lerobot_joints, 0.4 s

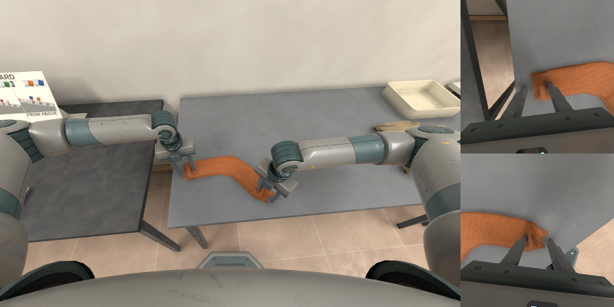R joints 65 39 -97 131 -122 84 -40, 403 -139 820, 3 3 -100, -71 -70 -5, 57. L joints 68 43 -93 114 68 -78 85, 511 185 820, 1 -5 -100, 21 -98 5, 54. Torso joints 757. Base. Head 0 54. Camera 128 0 1471, 58 0 -82, 0 -100 0
{"right_j1.pos": 64.9, "right_j2.pos": 39.0, "right_j3.pos": -97.0, "right_j4.pos": 131.2, "right_j5.pos": -122.0, "right_j6.pos": 84.4, "right_j7.pos": -39.9, "right_grip.pos": 44, "left_j1.pos": 68.1, "left_j2.pos": 42.8, "left_j3.pos": -92.5, "left_j4.pos": 114.2, "left_j5.pos": 68.1, "left_j6.pos": -78.0, "left_j7.pos": 85.4, "left_grip.pos": 42, "t1.pos": 756.7, "forward.pos": 0.0, "left.pos": 0.0, "turn_left.pos": 0.0, "pan.pos": -0.1, "tilt.pos": 54.5}

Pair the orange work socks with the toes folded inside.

{"right_j1.pos": 64.3, "right_j2.pos": 39.0, "right_j3.pos": -97.4, "right_j4.pos": 131.0, "right_j5.pos": -123.2, "right_j6.pos": 84.2, "right_j7.pos": -39.8, "right_grip.pos": 44, "left_j1.pos": 67.7, "left_j2.pos": 42.7, "left_j3.pos": -92.6, "left_j4.pos": 113.6, "left_j5.pos": 67.7, "left_j6.pos": -77.6, "left_j7.pos": 85.0, "left_grip.pos": 42, "t1.pos": 756.6, "forward.pos": 0.0, "left.pos": 0.1, "turn_left.pos": 0.0, "pan.pos": 0.0, "tilt.pos": 54.3}
